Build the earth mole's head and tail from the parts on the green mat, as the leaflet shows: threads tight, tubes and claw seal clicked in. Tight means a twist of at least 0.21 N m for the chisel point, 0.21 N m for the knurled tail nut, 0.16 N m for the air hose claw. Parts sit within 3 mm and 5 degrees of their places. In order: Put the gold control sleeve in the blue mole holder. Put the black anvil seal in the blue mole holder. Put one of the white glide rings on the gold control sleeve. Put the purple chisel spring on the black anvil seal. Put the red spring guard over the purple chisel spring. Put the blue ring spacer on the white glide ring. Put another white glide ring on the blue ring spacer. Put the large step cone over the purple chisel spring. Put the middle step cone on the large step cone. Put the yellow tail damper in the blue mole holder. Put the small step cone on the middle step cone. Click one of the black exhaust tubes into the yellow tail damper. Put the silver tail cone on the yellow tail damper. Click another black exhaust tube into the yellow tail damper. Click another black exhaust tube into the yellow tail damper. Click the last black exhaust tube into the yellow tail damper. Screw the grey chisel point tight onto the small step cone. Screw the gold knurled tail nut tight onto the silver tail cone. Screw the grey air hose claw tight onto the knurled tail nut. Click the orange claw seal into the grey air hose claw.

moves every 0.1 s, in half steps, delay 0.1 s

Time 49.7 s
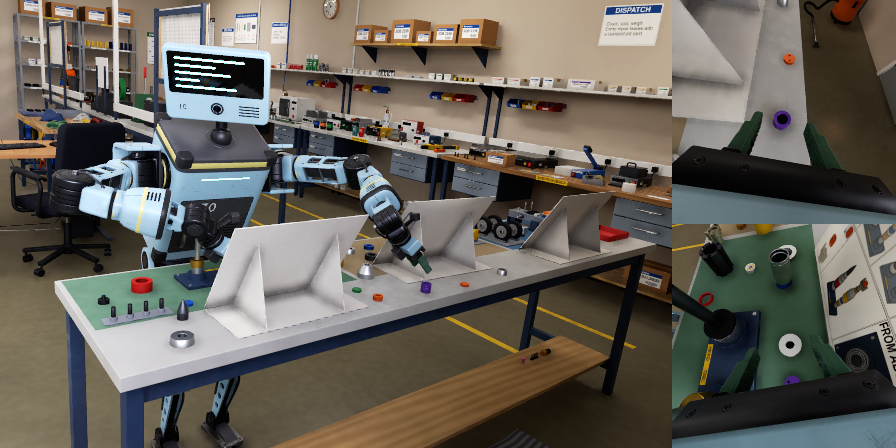C515 R441638627546573550574500433071e342582587 L579637657560573532547500412059e525573710

R519554513 L512532505
R525568520 L520552507
R525568520e540528498 L524562510
R515550515e527518499 L524560510
R505526504e509510500 L521550509
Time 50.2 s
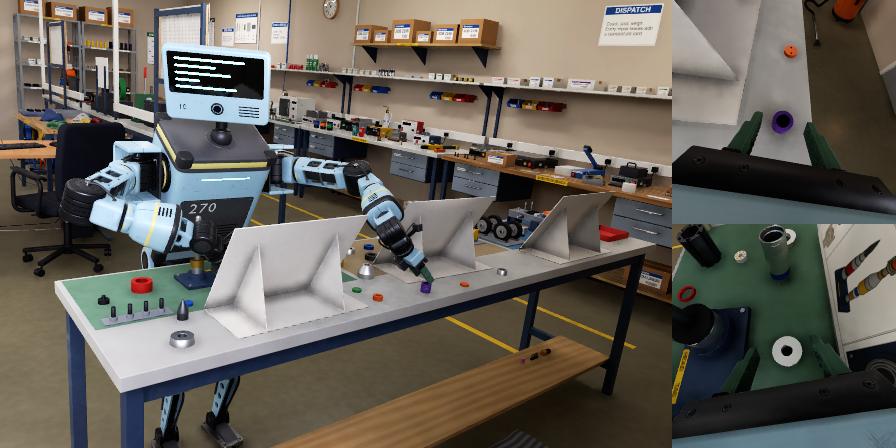C515 R446652631546573551574500433071e349589586 L582648659560573532547500412059e525580709

R499510498e503502501 L513532507
L504522503
L502510499
hold
L500504500
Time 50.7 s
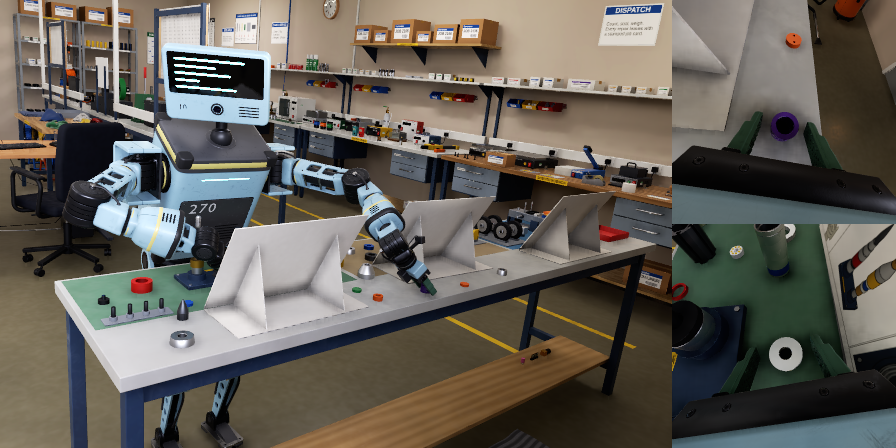C515 R447654632546573551574500433071e351590586 L585656660560573532547500412059e524585708

L500504500498500501500
hold
R499508498 L500502500
R499502498 L500496500
R499496498498500501460 L500490500500500500460
R499496498498500501460 L502488499500500500460
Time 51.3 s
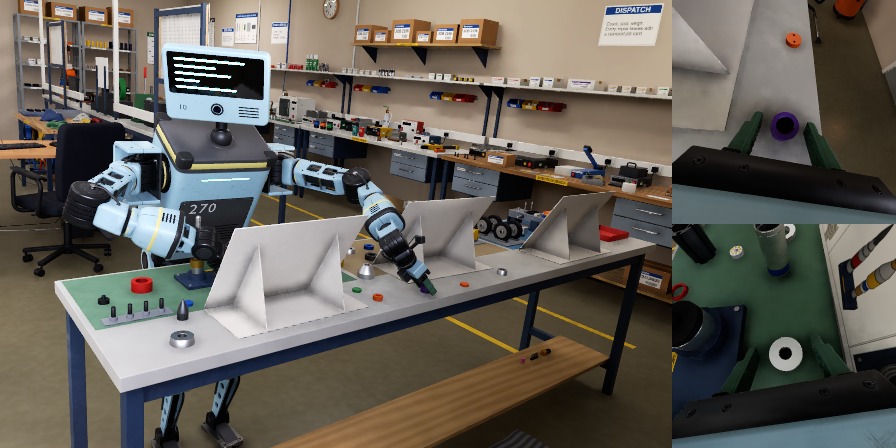C515 R447654632546573551574500433071e351590586 L585656661560573532547500412059e525585708

R497496499499500498460 L500494500500500500460
R498498501499500498460 L500498500500500500460
R500500500500500500490 L500500500500500500468
R502500499500500500490
R502496499500500500490 L498496501
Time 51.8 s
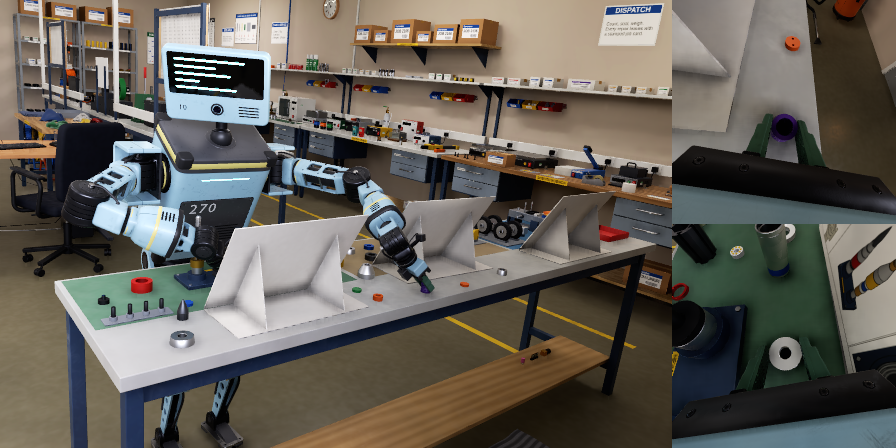C515 R446654632546573550574500433043e350589586 L585654661560573532547500412032e525584709

R502478499500502500500 L493480499500506500500
R504454495500508500500 L483462498500514500500
R512432484500522500500 L463458495500528500500e518448545
R519416476500534500500 L444462495500542500500
R524404468500544500500e487426505 L430468493500550500500e523462570
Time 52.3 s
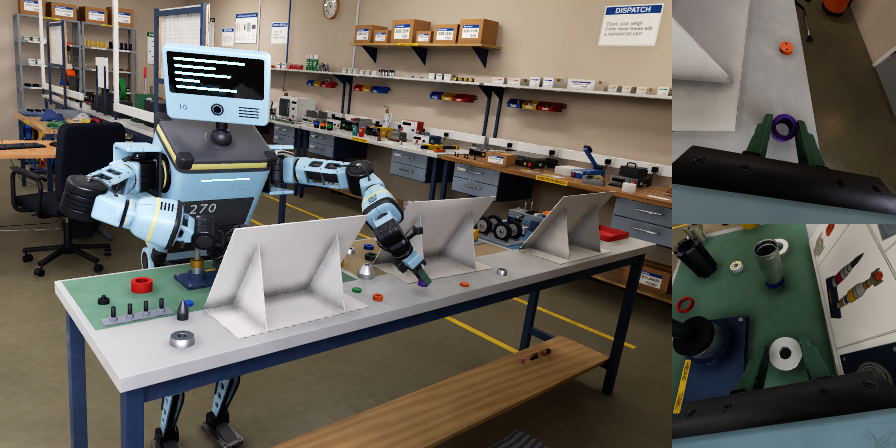C515 R448645630550573547568500427043e349584586 L581648660564573524536500407032e528577715

R529400466500548500500e493418508 L426468491502552499500e521478571
R528400464500550500500e498422513 L426468491502552499500
R526400465502550499500e500426516 L425470489500552500500
R525400463502550499500e505424520 L423472490501554502500
R525400463500550500500 L423468490501554502500
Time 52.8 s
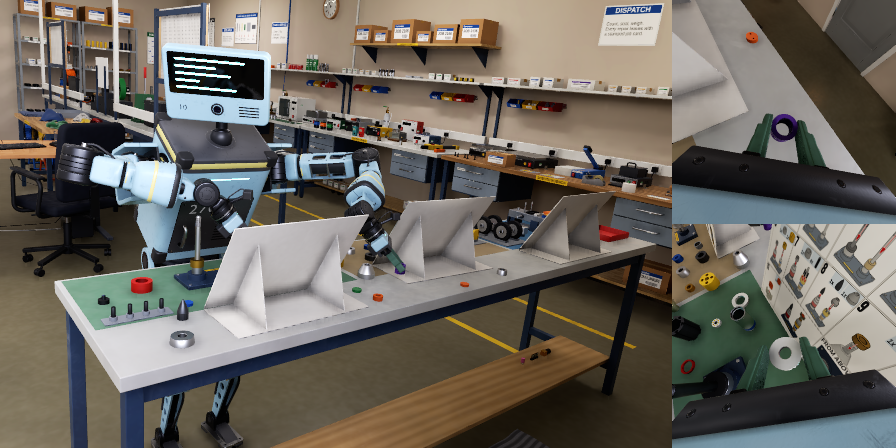C515 R456615619566573517525500403043e347559590 L558638657567573488482500402032e532568736

R525400463500550500500 L423468490500552500500
R523404464502548499500e519456517 L423470490500552500500
R517420470502540499500e521470513 L422470488500554500500
R512444477500530500500e518482508 L423470486500554500500e497484536
R508468489500516500500e514490504 L422468484500554500500e494488531
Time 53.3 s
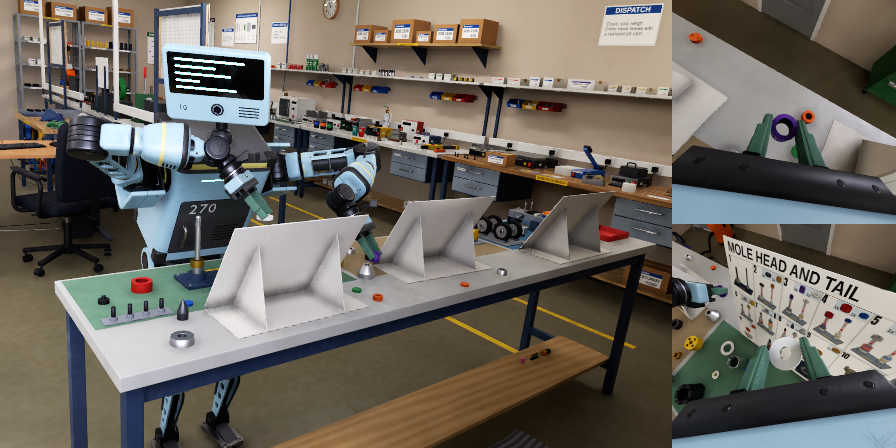C515 R461592611568573491486500401043e350549594 L539630655555573459441500419032e533565746

R503488496e505498502 L423468481501554502500e501506530
L426468479501552502500
R500502500500500500500 L428468478500554500500
L431468475500554500500
L432468474500552500500e496480500
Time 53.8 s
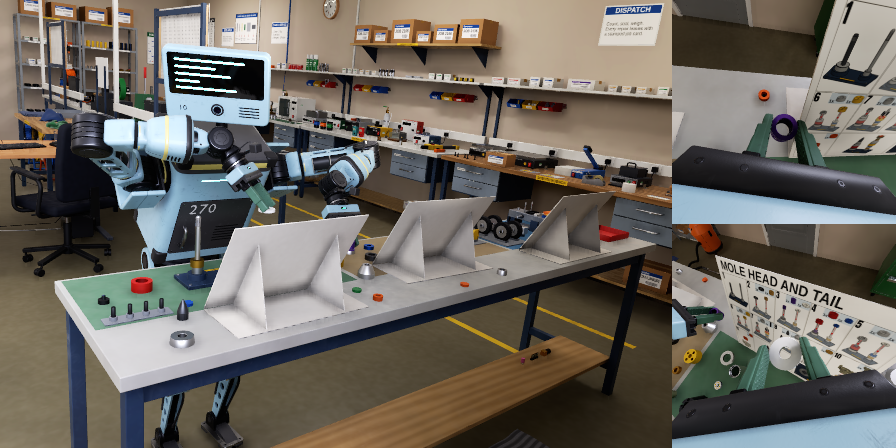C515 R462588609567573486479500402043e352547594 L517620649525573436407500463032e532564753

L432466472500554500500e495476496
L432468474500554500500e496482489
L432466474498554501500e495482482
L433466475498554501500
L432468476500554500500
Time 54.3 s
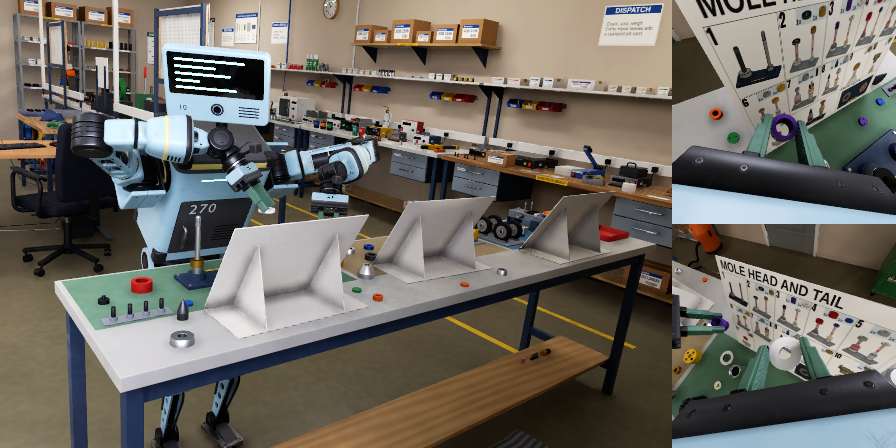C515 R462588609567573486479500402043e352547594 L498611642491573432401500513032e531558749

L433468478502554499500
L433468478500554500500
L434468480498552501500
L444474486500544500500e497506454
L459480489500534500500e496502463
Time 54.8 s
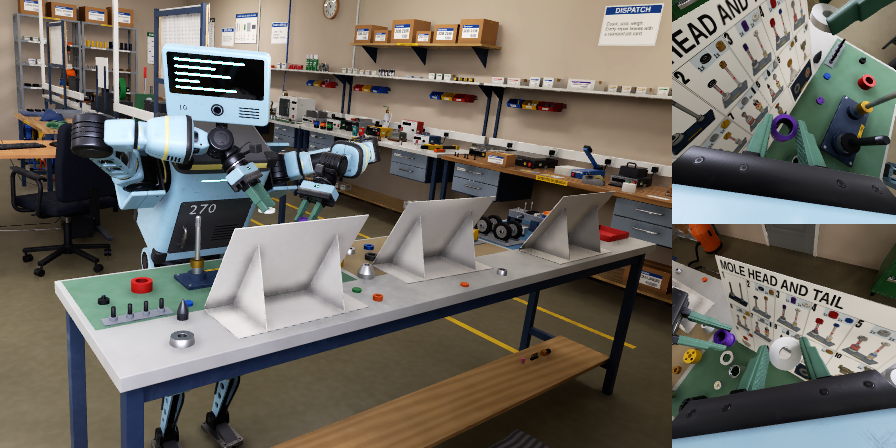C515 R462588609567573486479500402043e352547594 L482603636463573443416501555032e531559739

R500500500 L478490494498518501500
L493498499
hold
hold
B499500500
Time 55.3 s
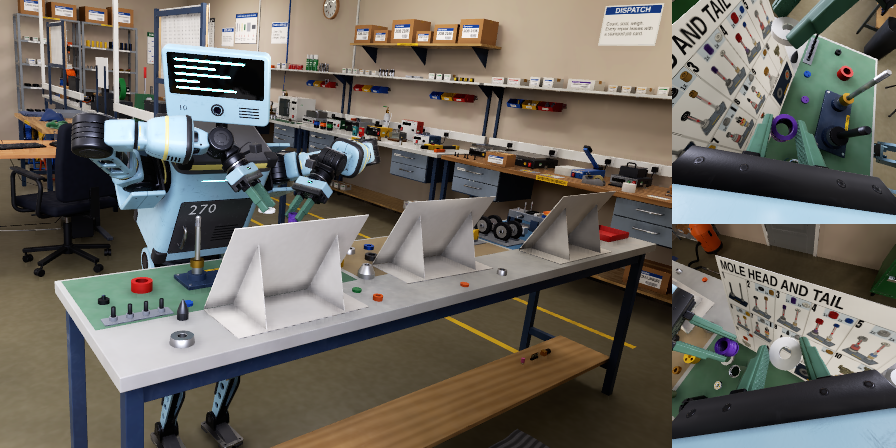C515 R462588609567573486479500402043e352547594 L476600635454573449426501567032e530560734

B494499500
B484498500
B471496500
L494496506500500500500 B459494500
B450492500
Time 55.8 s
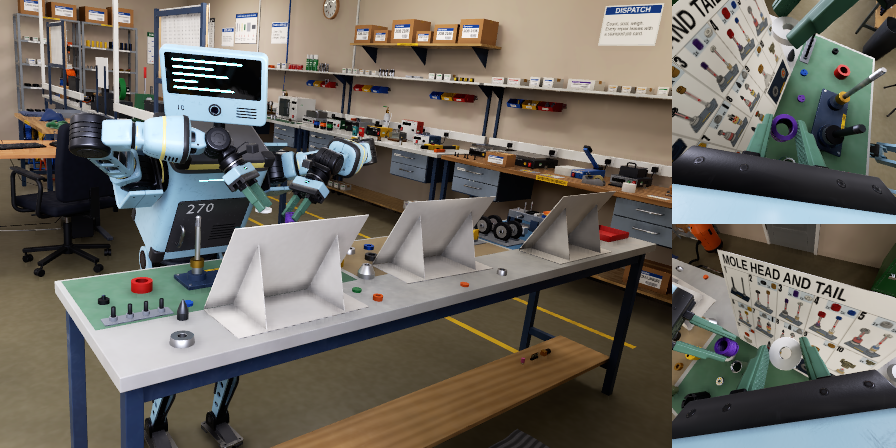C515 R456589615567573486479500402043e344548602 L470601641454573449426500567032e522560742

B444491500
B440490501
B438490501
B438491500
B442491500
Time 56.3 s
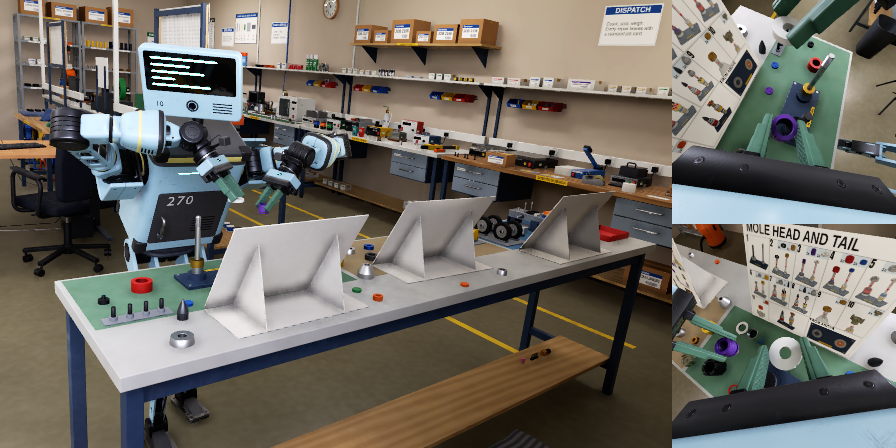C515 R432588637567573486479500402043e319547625 L446601663454573449426500567032e497560765

B448492500
B457493500
B468495500
B480497500
B491499500
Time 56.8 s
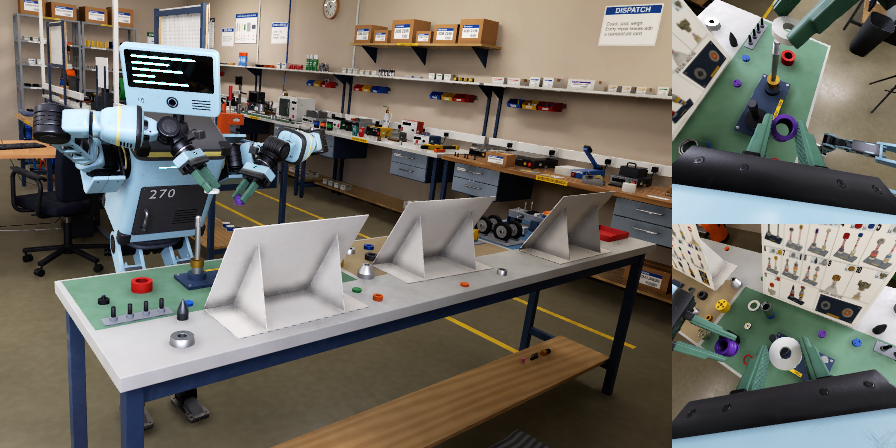C515 R414588654567573486479500402043e305547638 L428600679454573449426501567032e482560778

hold
hold
hold
hold
hold
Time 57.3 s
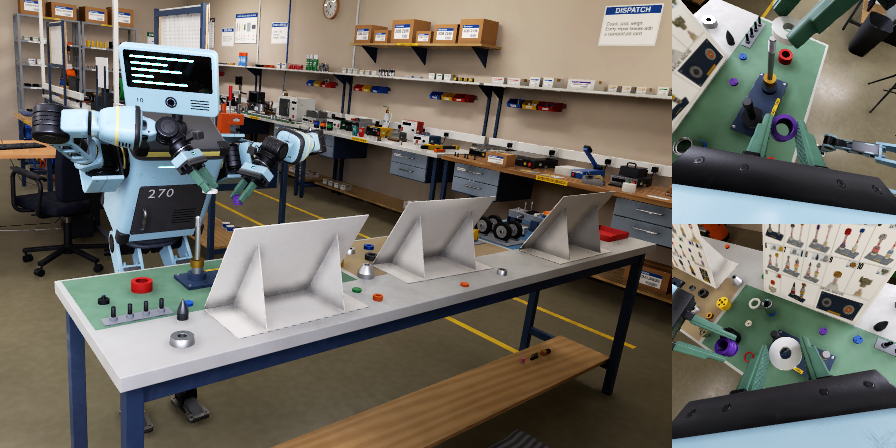C515 R414588654567573486479500402043e303548640 L428601680454573449426500567032e481560780

hold
hold
R484512488
R466524473
R447540459
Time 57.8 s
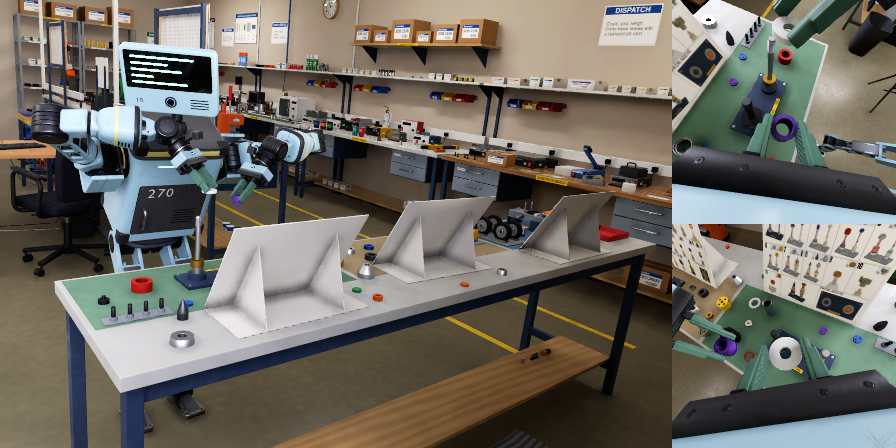C515 R411590653567573486479500402043e299550639 L427601681454573449426500567032e481560780

R437548448
R445544455e436534497
R459532468
R480516484
hold
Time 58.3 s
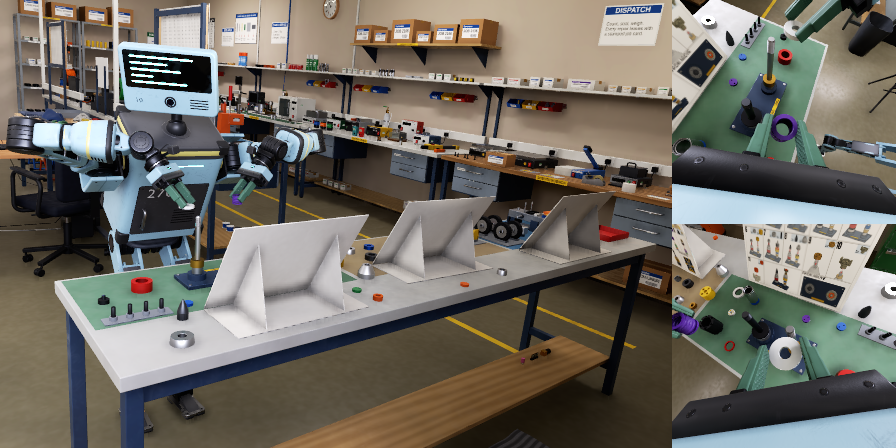C515 R398600642567573486479500402043e285558638 L427601681454573449426500567032e481560780

R500500500
hold
R503498498
R526500493
R547504485
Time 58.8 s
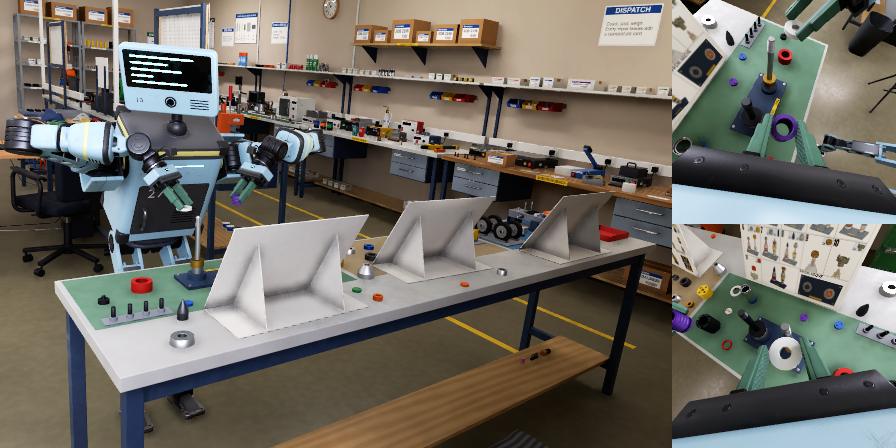C515 R398600642567573486479500402043e285558638 L427601681454573449426500567032e481560780

R555510483498502501500
R547516485
R527522492
R508530498
R500550500e502516495
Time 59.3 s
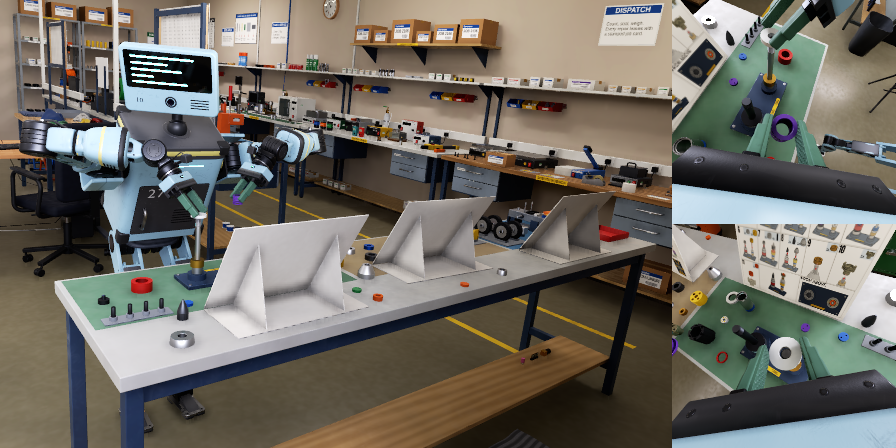C515 R409604638566573485478499402043e297559636 L427601681454573449426500567032e481560780

R500574500e505524493
R500586500
R500588500
R500586500
R500576500e509538492
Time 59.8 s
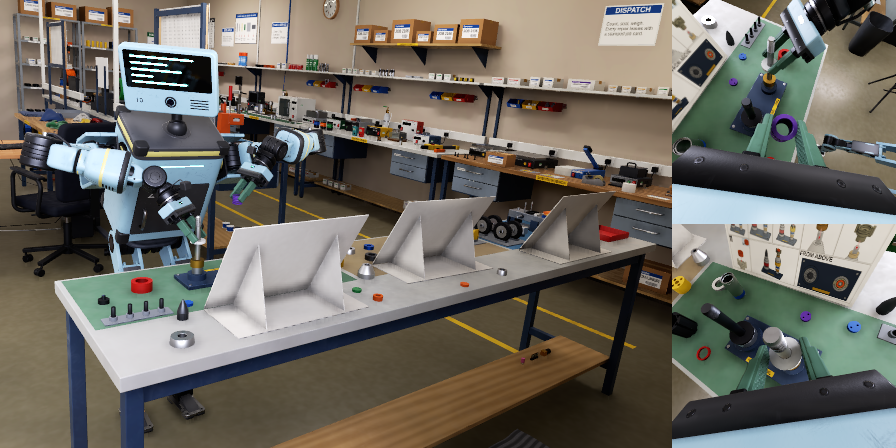C515 R409625638566573485478500402043e299567633 L427601681454573449426500567032e481560780

R500558500e510526494
R500540500
R500518500
hold
hold
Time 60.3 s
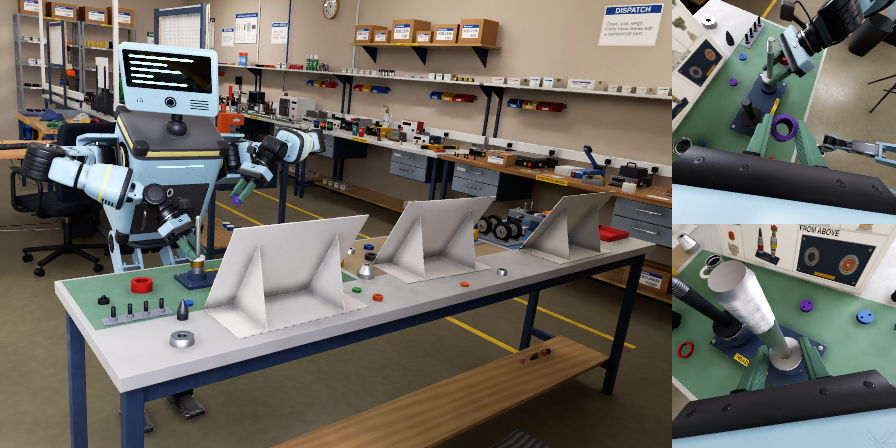C515 R409636638567573485478499402043e300574632 L427600681454573449426500567032e481560780

R500506500501498502517
hold
R500506500501500502500
hold
R497494502 L502500499
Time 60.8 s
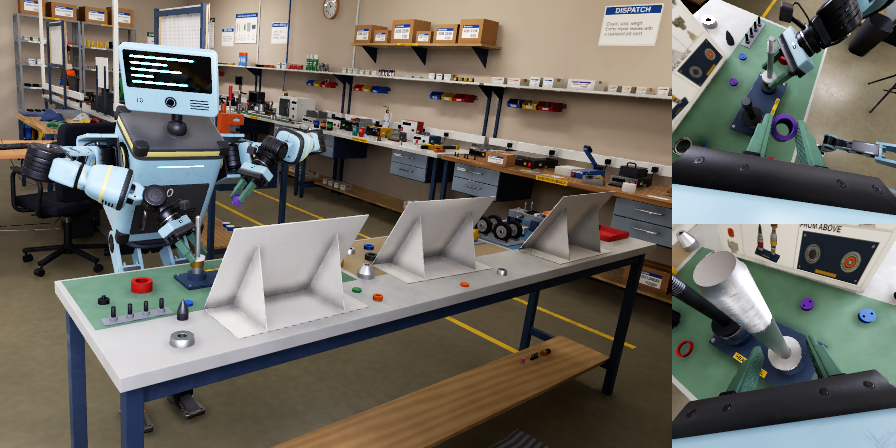C515 R409637638566573486479500402060e300574632 L427601681454573449426500567032e481560780

R486482503 L510510485
R472468504 L524522468
R453462499 L539536451
R437464490500500500524 L546542440
R427486468e418494516 L542538444
